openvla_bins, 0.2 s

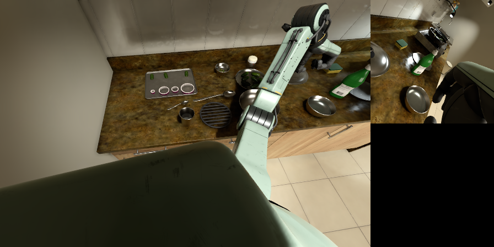R 530 -227 623, 19 58 79, 96 -26 -4, 15, tips 22 32 129, 23 80 131, 8 52 90, -13 48 79. Base. Head 76 58. Camera 1526, 0 -53 -85

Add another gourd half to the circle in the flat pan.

128 128 128 128 128 128 34 128 128 128 128 128 128 128 128 128 128 128 128 134 128 144 128 128
